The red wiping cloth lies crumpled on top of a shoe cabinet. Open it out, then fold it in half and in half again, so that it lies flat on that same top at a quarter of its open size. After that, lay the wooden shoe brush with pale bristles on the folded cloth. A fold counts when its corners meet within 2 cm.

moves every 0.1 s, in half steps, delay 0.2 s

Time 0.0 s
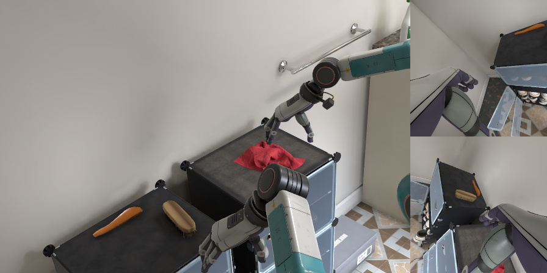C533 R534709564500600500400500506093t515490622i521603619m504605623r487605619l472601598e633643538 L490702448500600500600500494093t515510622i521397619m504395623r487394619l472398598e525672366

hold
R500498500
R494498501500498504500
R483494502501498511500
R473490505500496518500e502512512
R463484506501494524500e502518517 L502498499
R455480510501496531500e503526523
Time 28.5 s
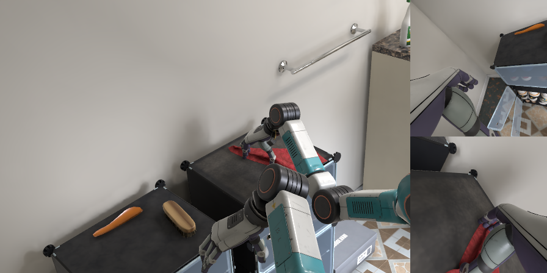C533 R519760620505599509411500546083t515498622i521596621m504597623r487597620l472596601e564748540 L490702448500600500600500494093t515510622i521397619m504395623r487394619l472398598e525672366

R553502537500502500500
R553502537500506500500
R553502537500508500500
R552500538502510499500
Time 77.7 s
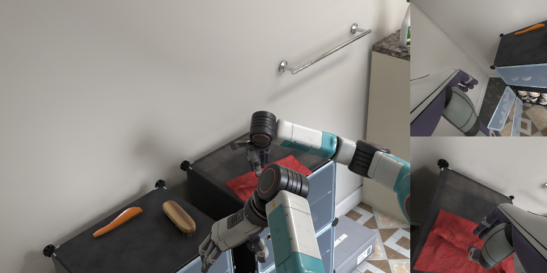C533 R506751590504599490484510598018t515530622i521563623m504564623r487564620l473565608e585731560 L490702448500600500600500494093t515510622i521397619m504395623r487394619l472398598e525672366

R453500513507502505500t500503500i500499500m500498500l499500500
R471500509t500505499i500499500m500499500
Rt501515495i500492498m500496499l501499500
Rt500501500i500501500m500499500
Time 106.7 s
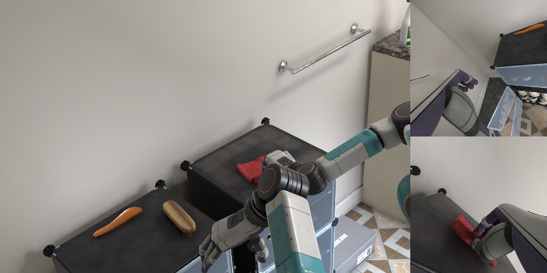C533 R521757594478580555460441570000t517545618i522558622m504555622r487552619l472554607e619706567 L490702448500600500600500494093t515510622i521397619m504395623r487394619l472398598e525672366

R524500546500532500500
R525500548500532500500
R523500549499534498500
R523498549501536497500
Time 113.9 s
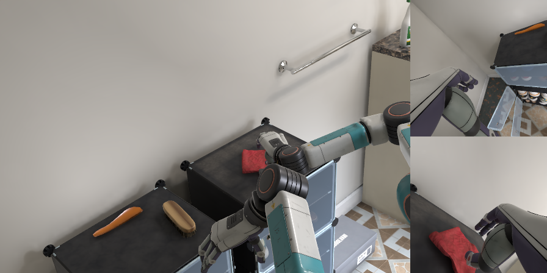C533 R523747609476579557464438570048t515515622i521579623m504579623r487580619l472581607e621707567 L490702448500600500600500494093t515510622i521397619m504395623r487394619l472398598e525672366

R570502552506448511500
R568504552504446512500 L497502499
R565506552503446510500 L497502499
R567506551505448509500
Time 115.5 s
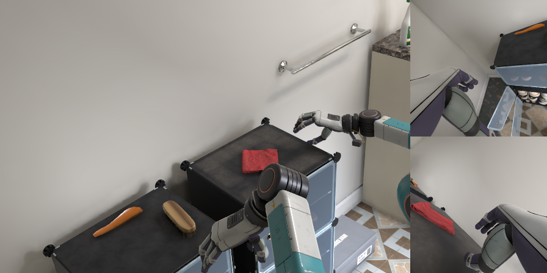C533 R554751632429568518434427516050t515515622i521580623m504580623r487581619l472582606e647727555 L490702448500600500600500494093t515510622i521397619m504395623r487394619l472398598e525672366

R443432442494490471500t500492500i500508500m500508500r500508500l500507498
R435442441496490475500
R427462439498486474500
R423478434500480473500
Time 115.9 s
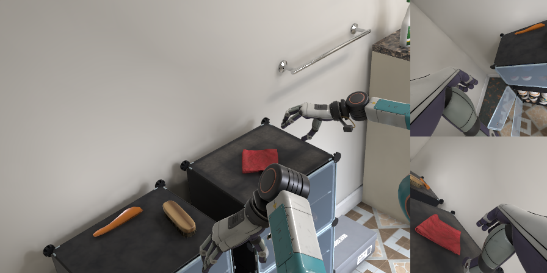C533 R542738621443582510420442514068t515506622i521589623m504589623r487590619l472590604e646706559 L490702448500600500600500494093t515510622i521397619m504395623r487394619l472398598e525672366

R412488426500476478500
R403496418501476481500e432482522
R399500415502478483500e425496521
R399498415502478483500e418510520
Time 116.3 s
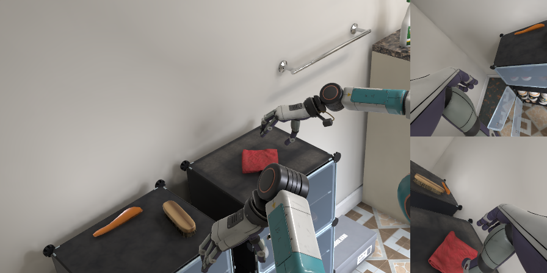C533 R523736604458591502409458500069t515505622i521590623m504590623r487591619l472590604e634696564 L490702448500600500600500494093t515510622i521397619m504395623r487394619l472398598e525672366

R396498414502476483500 L501498497
R396494417502476483500
R399500415502476483500
R397498416502476483500
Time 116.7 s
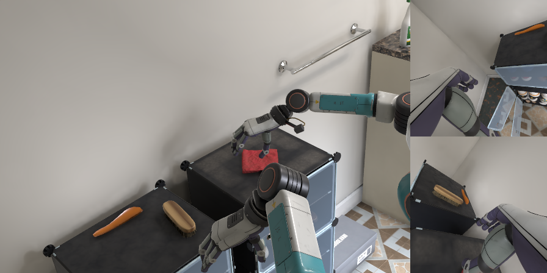C533 R500736585471596497406471482069t515505622i521590623m504590623r487591619l472590604e613701568 L490702448500600500600500494093t515510622i521397619m504395623r487394619l472398598e525672366

R401498419503474480500
R405500421503474480500
R409504426502480487500
R416508431503484492500
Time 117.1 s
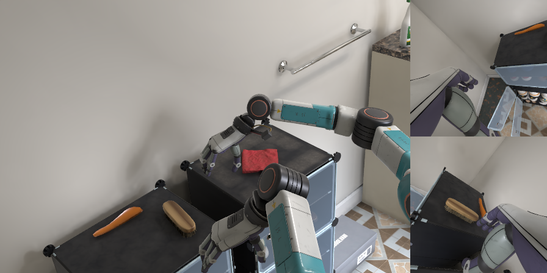C533 R479736568486599494408485464069t515505622i521590623m504590623r487591619l472590604e584708564 L490702448500600500600500494093t515510622i521397619m504395623r487394619l472398598e525672365

R422514437504486495500
R419518436504488495500
R416522434505486493500
R424520441503484494500 L499500498
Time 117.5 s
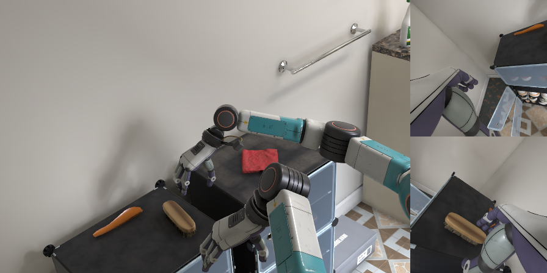C533 R458740552493600496412492452069t515505622i521590623m504590623r487591619l472590604e562709553 L490702448500600500600500494093t515510622i521397619m504395623r487394619l472398598e525672366

R456512464
R488502490503498501500
hold
hold
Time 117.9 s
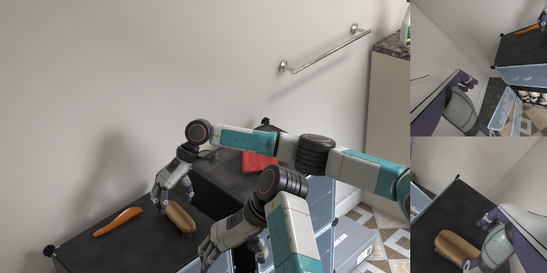C533 R450742545496600497415495447069t515505622i521590623m504590623r487591619l472590604e548708542 L490702448500600500600500494093t515510622i521397619m504395623r487394619l472398598e525672366

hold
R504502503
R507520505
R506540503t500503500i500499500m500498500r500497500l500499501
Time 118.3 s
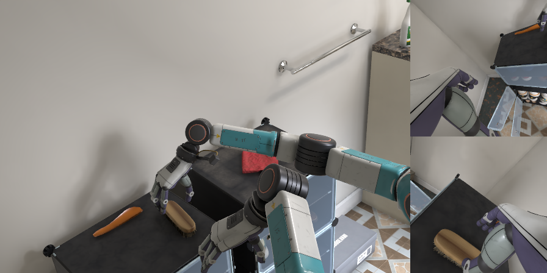C533 R450742545496600497415495447069t515505622i521590623m504590623r487591619l472590604e548708543 L490702448500600500600500494093t515510622i521397619m504395623r487394619l472398598e525672366

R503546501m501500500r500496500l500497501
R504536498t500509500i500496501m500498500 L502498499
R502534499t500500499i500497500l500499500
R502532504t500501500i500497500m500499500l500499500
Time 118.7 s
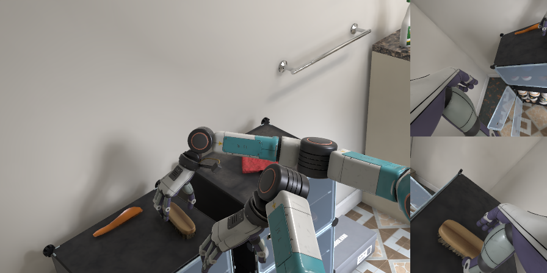C533 R451751545495600497415495447064t515509622i521588623m504589623r487587619l472588605e550712543 L490702448500600500600500494093t515510622i521397619m504395623r487394619l472398598e525672365

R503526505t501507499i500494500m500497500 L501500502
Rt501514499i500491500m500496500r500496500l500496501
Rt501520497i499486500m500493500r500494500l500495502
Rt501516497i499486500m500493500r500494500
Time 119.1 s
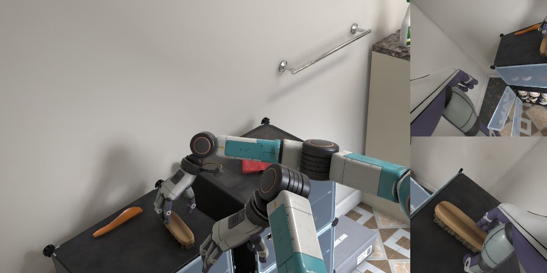C533 R451753545493600496415492447054t516517622i521585623m504587622r487586619l472586605e551714544 L490702448500600500600500494093t515510622i521397619m504395623r487394619l472398598e525672366

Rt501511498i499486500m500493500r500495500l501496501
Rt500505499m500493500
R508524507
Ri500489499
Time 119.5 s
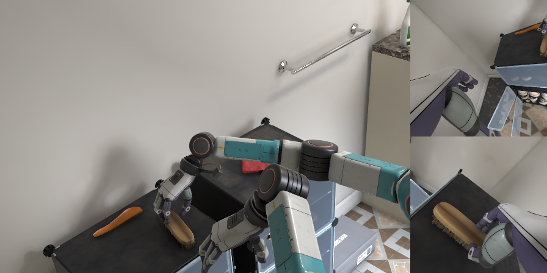C533 R450753545492600496416491447034t517533619i521581623m504583622r487579619l473581607e550714544 L490702448500600500600500494093t515510622i521397619m504395623r487394619l472398598e525672366

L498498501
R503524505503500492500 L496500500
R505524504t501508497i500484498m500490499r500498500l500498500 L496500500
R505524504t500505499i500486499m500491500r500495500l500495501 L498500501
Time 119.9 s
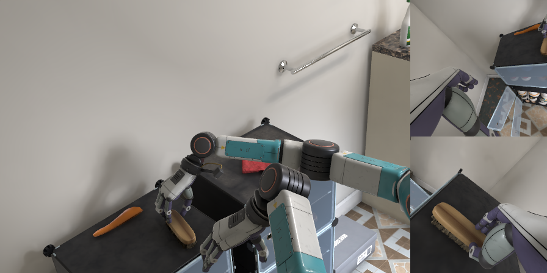C533 R450753545493600495415491447032t516532619i521578623m504580622r487579619l473580607e551714544 L490702448500600500600500494093t515510622i521397619m504395623r487394619l472398598e525672366

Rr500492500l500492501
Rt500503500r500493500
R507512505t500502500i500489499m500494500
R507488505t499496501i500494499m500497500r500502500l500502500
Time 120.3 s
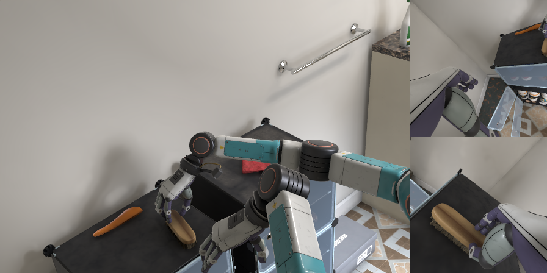C533 R450752545493600496415492448030t516531619i521576623m504577622r487571619l473572608e550714543 L490702448500600500600500494093t515510622i521397619m504395623r487394619l472398598e525672366

R505474497t499489502i500500499m500500501r500506500l500505500
R503472480503504496500t499484502i500508500m500507500r500511500l500510499
R506482468t500483501i500513500m500510500r500512500l500510498
R505492466501504497500t500486501i500513501m500511500r500512500l500509498
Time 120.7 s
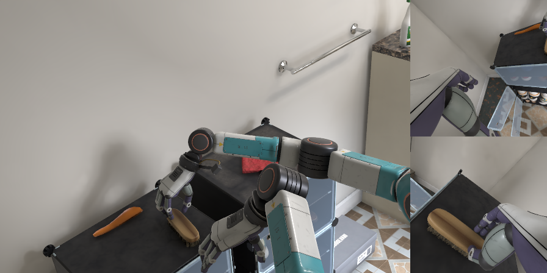C533 R451749543496600497414495448039t515522621i521575622m504577623r487576619l473577607e551712544 L490702448500600500600500494093t515510622i521397619m504395623r487394619l472398598e525672366

R504496469501506497500t500488500i500511500m500511500r500511500l500509497
R504496469502506499500m500507500l499508498
R505496475502504499500
Rl500502499
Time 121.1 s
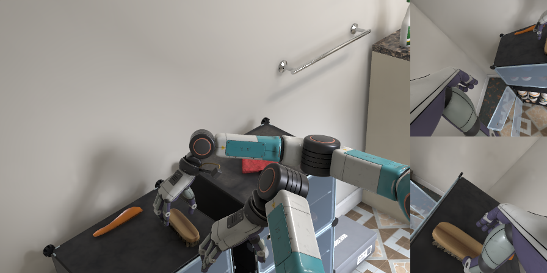C533 R452747536498600499412497452069t515506622i521590623m504590623r487590619l472589604e553712546 L490702448500600500600500494093t515510622i521397619m504395623r487394619l472398598e525672366

R501498497
hold
L502498499
R500500500l500499500
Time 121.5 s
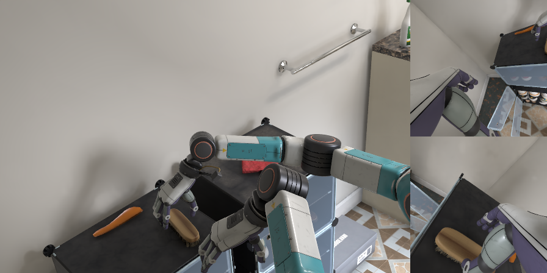C533 R452747534498600499412498452071t515504622i521590623m504591623r487591619l472591603e553712546 L490702448500600500600500494093t515510622i521397619m504395623r487394619l472398598e525672366

R501504502500498500500t500501500i500498500m500498500r500498500l500504499
R506516508499494503500i500499500m500499500r500496500l500501500
R509530513497490504500t500507500i500496501m500497500l500498501
R508540511497492504500t500501500i500498500m500499500r500499500l500501499
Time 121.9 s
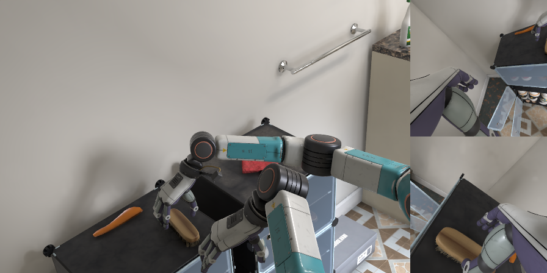C533 R453748535497600499413497450069t515505622i521589623m504590623r487590619l472594602e554712547 L490702448500600500600500494093t515510622i521397619m504395623r487394619l472398598e525672366

R504538503i500498500r500499500l499500500 L502500499
R501524497t500507500i500495500m500498500l500498501
Rt500499500i500501500m500499500l500504498
Rt500503500i500499500m500498500l500502499
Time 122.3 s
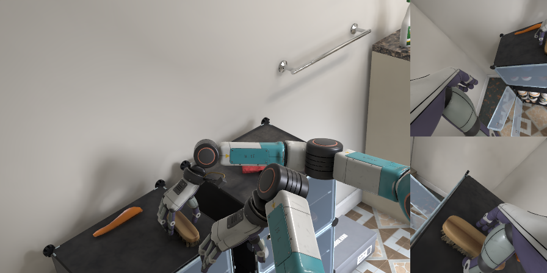C533 R453756537496600497415495447063t515508622i521585623m504588623r487588619l472592603e555716547 L490702448500600500600500494093t515510622i521397619m504395623r487394619l472398598e525672366

Rt500498500i500499500r500498500l500499500
Rt500503500i500494500m500495500r500494500l500494502
Rt500506500i500492500m500492500r500491500
Rt500509500i500490500m500490500r500490500l500496502
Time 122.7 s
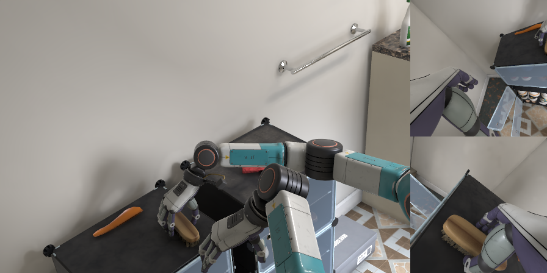C533 R453756537496600497415495448057t515511622i521582623m504584623r487584619l472590604e555716547 L490702448500600500600500494093t515510622i521397619m504395623r487394619l472398598e525672366

Rt500508500i500490500m500489500r500489500l500497501
Rt500506500i500496500m500495500r500495500l501495502
Rt500493500m500495500r500495500l501493502
R503500501t500500499i500494499m500499499r500499500l500492502
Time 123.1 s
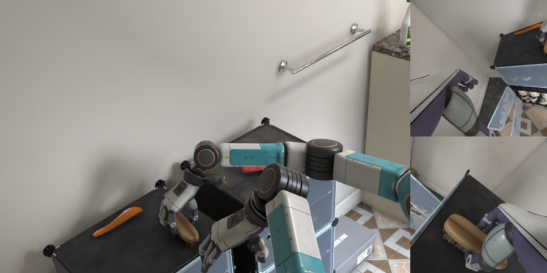C533 R453756537496600497415495448043t515516622i521574623m504575623r487574619l472586605e555716547 L490702448500600500600500494093t515510622i521397619m504395623r487394619l472398598e525672366

Rt501511498i500490499m500497499l500491502
Rt501521496i500486498m500495499r501497499l500490501
Rt502521496m500495499l500491501
Rt502523495i499483497m500492499l500493500
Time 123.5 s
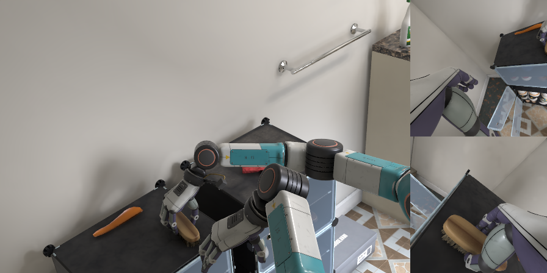C533 R454756537496600497415495448041t515516622i521571623m504572623r488572619l472573608e555716547 L490702448500600500600500494093t515510622i521397619m504395623r487394619l472398598e525672366

Rt502524494m500492498r500498500l500493500
Ri499483496l501501500
Rl501499500
Rr500498500l501501500
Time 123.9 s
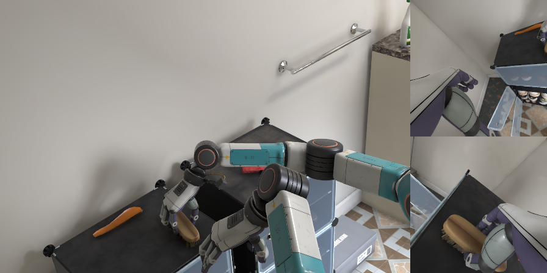C533 R454756537496600498415495448040t516515622i521571623m504571623r488571619l472570608e555716547 L490702448500600500600500494093t515510622i521397619m504395623r487394619l472398598e525672366

Rt501524494i500483497l500502500e496512497
Re494528492
R499498498e494532488
Rt500524494l500502500e493530486
Re492530484
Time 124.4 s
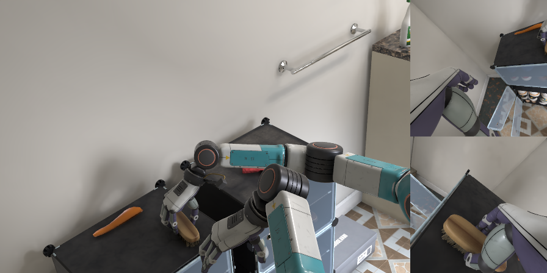C533 R453756537496600497415495448040t516515622i521571623m504571623r488571619l473572608e554721546 L490702448500600500600500494093t515510622i521397619m504395623r487394619l472398598e525672366

Re491530482
Re491528482
Re489528479
Re487528475
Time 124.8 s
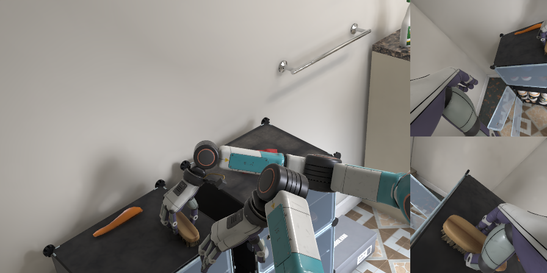C533 R454756537496600497415495448040t515515622i521570624m504571623r488571619l473573608e553727542 L490702448500600500600500494093t515510622i521397619m504395623r487394619l472398598e525672366

R499500498e486526473
Re485524472
Re484524470
Re484522470
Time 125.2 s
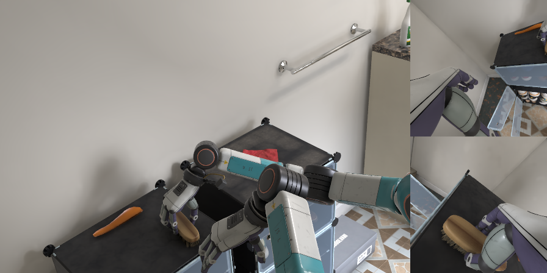C533 R453756537496600497415495447040t515515622i521570624m504571623r488571620l473573608e550733536 L490702448500600500600500494093t515510622i521397619m504395623r487394619l472398598e525672366

R502498499e483518468
R503474501e483500480 L501498502
R503438501e484476495
R507418510
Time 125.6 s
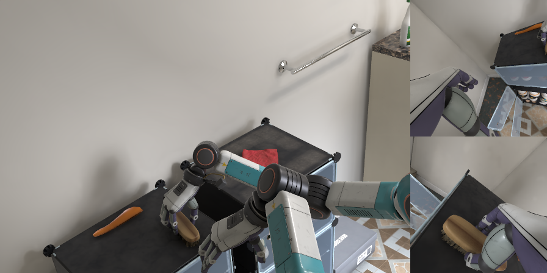C533 R454754537496600497415495447040t515515622i521570624m504571623r488571620l473573608e546736530 L490702448500600500600500494093t515510622i521397619m504395623r487394619l472398598e525672366

R516420521
R527444534500510500500
R533472546500524500500
R545492560500534500500
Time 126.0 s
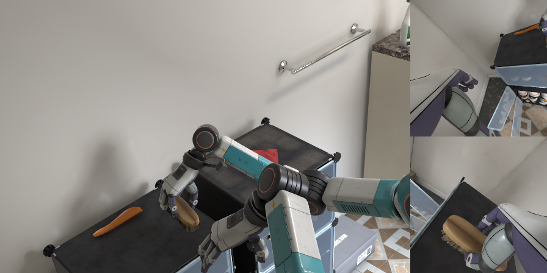C533 R456740540496600498415495448040t515515622i521570624m504571623r488571620l473573608e545730533 L490702448500600500600500494093t515510622i521397619m504395623r487394619l472398598e525672366

R554496573500536500500
R560498579500536500500
R561498581500536500500e552522534
R561498581500536500500e550518530 L502500499
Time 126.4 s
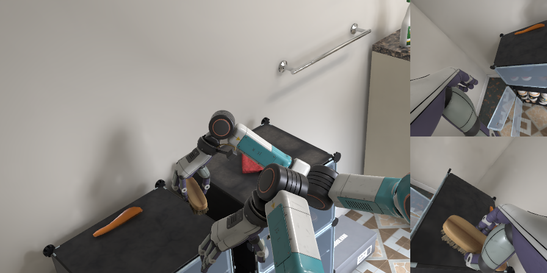C533 R466738554495600499404495471040t515515622i521570624m504571623r488571620l473573608e556735542 L490702448500600500600500494093t515510622i521397619m504395623r487394619l472398598e525672366

R561498581499536498500e550512530
R561498583500534500500e542512523
R562498580500534500500t502524494l500501500e539512518
R562498580502536499500
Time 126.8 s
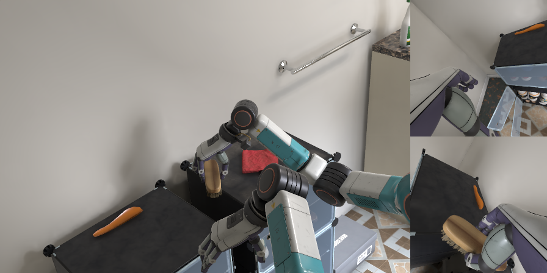C533 R479738572495600500400495499040t515515622i521570624m504571623r488571620l473573608e567739548 L490702448500600500600500494093t515510622i521397619m504395623r487394619l472398598e525672366

R561498581502536499500
R560500584499536498500
R561498583500536500500
R562498580502536499500e520504508
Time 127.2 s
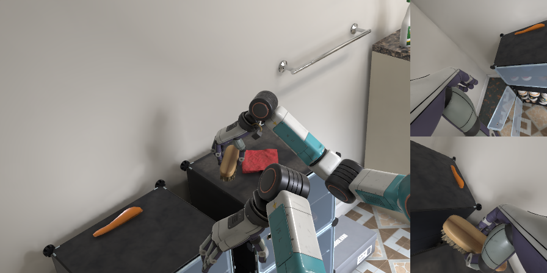C533 R493738590495600501403495526040t515515622i521570624m504571623r488571620l473574608e576739553 L490702448500600500600500494093t515510622i521397619m504395623r487394619l472398598e525672366

R561498581502536499500e501508497
R551502572500532500500e495506494
R546506562500528500500e492506493
R529524539502520499500e498514492
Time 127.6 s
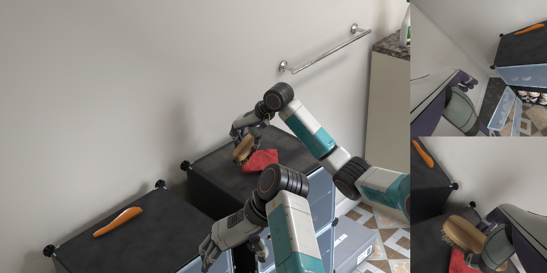C533 R506738609495600503414495551040t515515622i521570624m504571623r488571619l473574608e578740553 L490702448500600500600500494093t515510622i521397619m504395623r487394619l472398598e525672366

R514544518e508526489
R505540504
hold
hold
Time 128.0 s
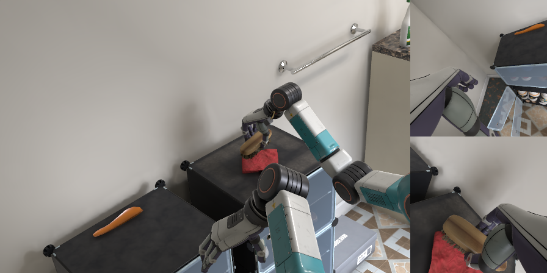C533 R512745616496600503421495561040t515515622i521570624m504571623r488571620l473574608e579744551 L490702448500600500600500494093t515510622i521397619m504395623r487394619l472398598e525672366

R500496500
hold
hold
R500508496
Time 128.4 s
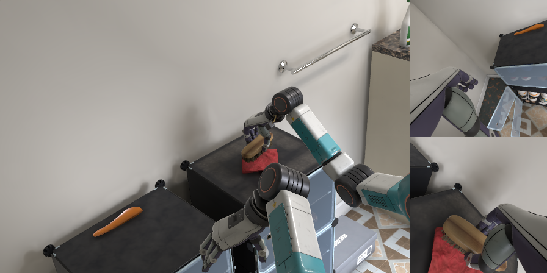C533 R512746616496600504421494561040t515515622i521570624m504571623r488571620l473574608e579744551 L490702448500600500600500494093t515510622i521397619m504395623r487394619l472398598e525672366

R500520496
R501526497497498499500
R501524497
R504520498500500500500
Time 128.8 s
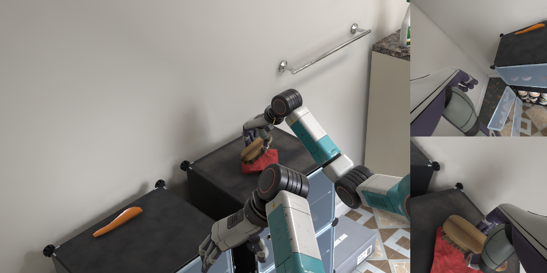C533 R512749616496600503420495560040t515515622i521570624m504571623r488571620l473574608e580746550 L490702448500600500600500494093t515510622i521397619m504395623r487394619l472398598e525672366

R504518500
R503510501
hold
hold
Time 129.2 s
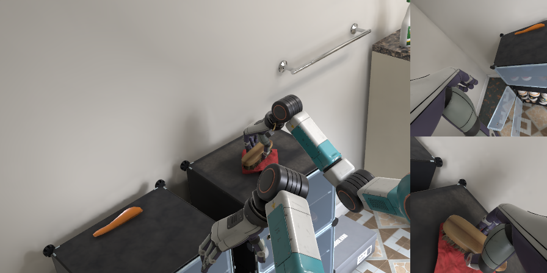C533 R512754616496600503420495560040t515515622i521570624m504571623r488571620l473574608e581749549 L490702448500600500600500494093t515510622i521397619m504395623r487394619l472398598e525672366

hold
Rt502522495i499485497m501493498r499498500
Rt501510498i499493499m500497499r500499500
R502498499t499500500i500501500m499500500r501500500 L502498499
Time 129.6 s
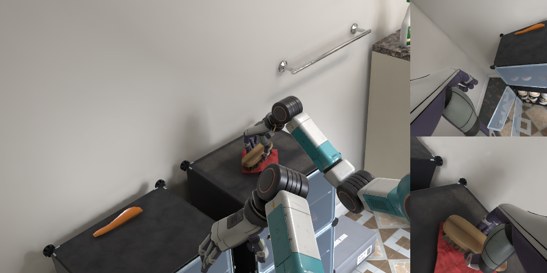C533 R512754616496600503420495560040t515515622i521570624m504571623r488571620l473574608e581749549 L490702448500600500600500494093t515510622i521397619m504395623r487394619l472398598e525672366

Rt499499500m500501500r501501500l500501500
R500500500m500501500 L499500503
R503498501t500499500i500501500m500501500r500502500l500502500
Rt500498500i500502500m500502500r500503500l500503500
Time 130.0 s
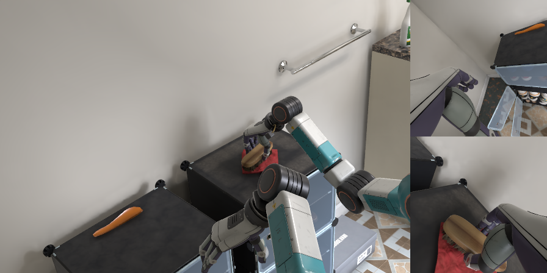C533 R512754615496600503420495560044t515513622i521572624m504572623r488572620l473574608e581749549 L490702448500600500600500494093t515510622i521397619m504395623r487394619l472398598e525672366

Rt500495500i500506500m500506500r500507500l500506499
Rt500494499i500510499m500509500r500510500l500509498
Rt500493499i500512499m500511500r500511500l500509498
R499498498t500493500i500511499m500511500r499511500l500509498
